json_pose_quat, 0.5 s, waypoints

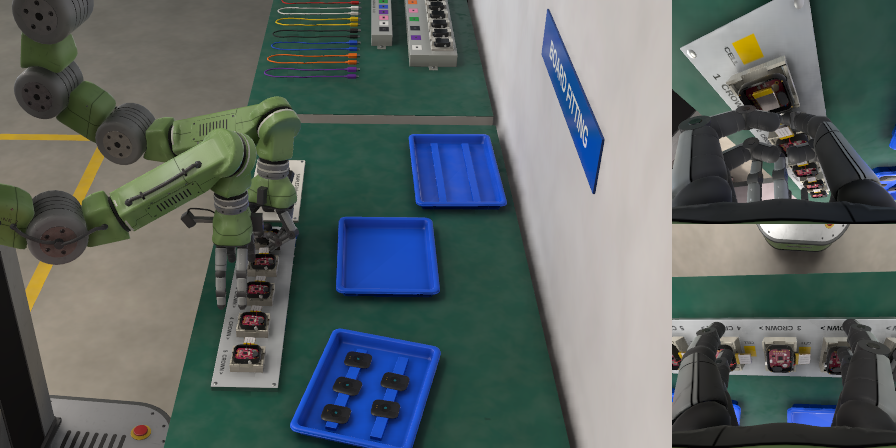R 441 -37 848, 1 -5 -100, -8 100 -5, 126, tips 18 -74 147, 18 74 147, -18 75 146, -18 -74 147. L 475 98 826, -6 -22 -97, 96 -28 1, 0, tips 0 0 146, 18 -11 108, -18 -11 108, -18 12 108. Base. Camera 776 -1388 1883, -9 83 -55, 99 11 0
{"right": {"position": [0.441, -0.037, 0.848], "rotation": [0.003, -0.041, 0.999, -0.025], "gripper": 0.126, "thumb": [0.018, -0.074, 0.147], "index": [0.018, 0.074, 0.147], "middle": [-0.018, 0.075, 0.146], "ring": [-0.018, -0.074, 0.147]}, "left": {"position": [0.475, 0.098, 0.826], "rotation": [0.070, 0.796, 0.594, -0.089], "gripper": 0.000, "thumb": [0.000, 0.000, 0.146], "index": [0.018, -0.011, 0.108], "middle": [-0.018, -0.011, 0.108], "ring": [-0.018, 0.012, 0.108]}, "base": [0.000, 0.000, 0.000]}

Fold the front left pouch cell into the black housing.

{"right": {"position": [0.441, -0.036, 0.846], "rotation": [0.002, -0.041, 0.999, -0.027], "middle": [-0.018, 0.074, 0.147]}, "left": {"position": [0.474, 0.091, 0.843], "rotation": [0.070, 0.796, 0.594, -0.090], "thumb": [0.000, 0.001, 0.147]}}
